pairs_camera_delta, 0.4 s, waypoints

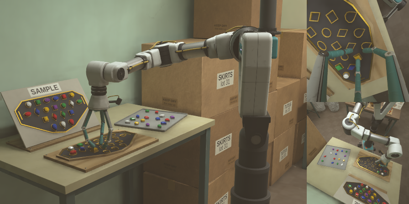R -213 168 1573, -2 97 22, -12 22 -97, 34, tips 0 -24 200, 20 12 199, -19 12 199. Base. Camera 569, 0 -97 -23

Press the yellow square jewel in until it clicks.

position x=+24 y=-36 z=+59 rotation rx=+0.3 ry=+0.5 rz=-1.2 grip=+4 thumb thumb_x=+0 thumb_y=+1 thumb_z=+0 index index_x=+0 index_y=-1 index_z=+0 middle middle_x=-3 middle_y=+2 middle_z=+2 | base forward=+0 left=+0 turn_left=+0.0
